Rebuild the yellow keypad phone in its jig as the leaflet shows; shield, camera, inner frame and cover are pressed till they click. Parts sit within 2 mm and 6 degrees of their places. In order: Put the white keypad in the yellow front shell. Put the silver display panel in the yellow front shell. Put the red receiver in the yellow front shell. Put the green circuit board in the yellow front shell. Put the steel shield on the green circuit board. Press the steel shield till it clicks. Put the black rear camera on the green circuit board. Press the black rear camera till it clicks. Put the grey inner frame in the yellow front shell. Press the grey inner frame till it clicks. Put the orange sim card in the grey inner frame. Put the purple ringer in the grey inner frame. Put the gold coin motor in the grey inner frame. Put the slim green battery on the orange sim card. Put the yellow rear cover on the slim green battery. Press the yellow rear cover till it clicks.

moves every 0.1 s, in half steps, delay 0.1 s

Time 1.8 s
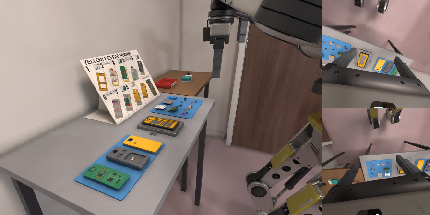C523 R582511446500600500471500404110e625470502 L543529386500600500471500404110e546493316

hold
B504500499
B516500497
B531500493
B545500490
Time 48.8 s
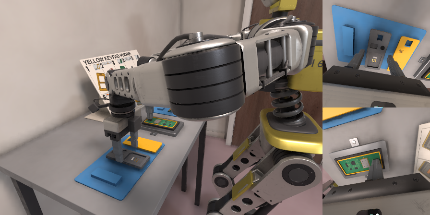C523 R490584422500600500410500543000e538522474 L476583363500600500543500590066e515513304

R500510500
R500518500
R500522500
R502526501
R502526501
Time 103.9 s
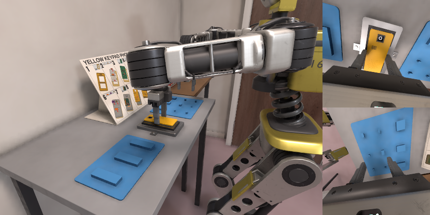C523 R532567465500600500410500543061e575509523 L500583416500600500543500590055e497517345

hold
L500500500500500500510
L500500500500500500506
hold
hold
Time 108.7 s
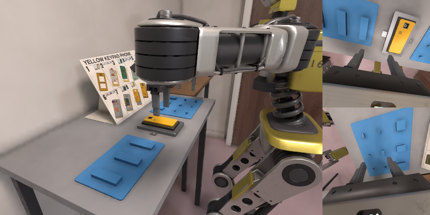C523 R532567465500600500410500543061e575509523 L502561388500600500542500591070e506506316

L502492478
hold
hold
hold
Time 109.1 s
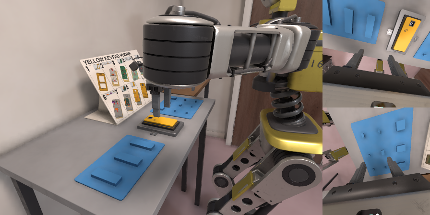C523 R532567465500600500410500543061e575509523 L502560385500600500542500591070e507506314

hold
hold
hold
hold
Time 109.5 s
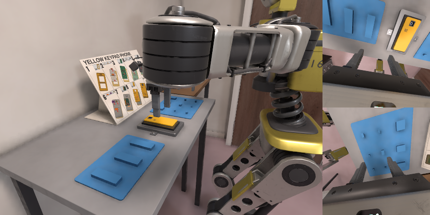C523 R532567465500600500410500543061e575509523 L502560385500600500542500591070e507506314

hold
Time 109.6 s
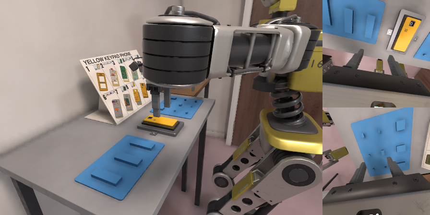C523 R532567465500600500410500543061e575509523 L502560385500600500542500591070e507506314

hold
hold
hold
hold
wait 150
done
